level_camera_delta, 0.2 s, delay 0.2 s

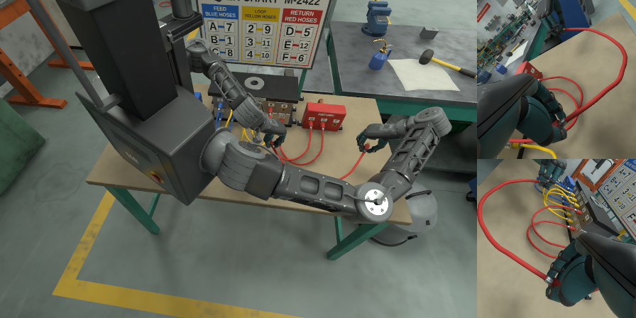R 479 691 538, 1 100 6, -85 -3 53, 11, tips 16 31 124, 24 56 126, 6 58 125, -10 43 56. L 131 689 557, 0 100 7, -95 2 -32, 11, tips 14 -31 125, 24 -56 125, 6 -58 126, -10 -43 56. Base. Camera 1652, 0 82 58, 100 0 0

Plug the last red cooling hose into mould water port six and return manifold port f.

R501499499500500500489t501514496i498494498m500493497r500499501 L501500499500500500489t502483495i498507498m499508496r500500500 B569537500
